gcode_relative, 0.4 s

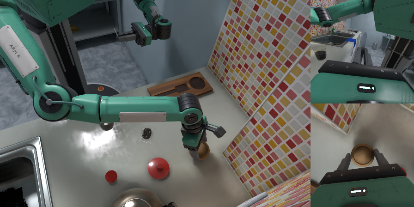R 805 -116 58, 40 6 -91, 15 -99 0, 74. L 307 56 191, -47 -88 8, -88 47 0, 10. Base. Camera 809 -491 755, -28 51 -81, 83 56 7

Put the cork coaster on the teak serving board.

T1 G91 G1 X-44.7 Y80.4 Z5.1 A0.2 B0.2 C8.0 S68.8
T2 G91 G1 X0.0 Y0.0 Z0.0 A0.0 B0.0 C0.0 S7.2
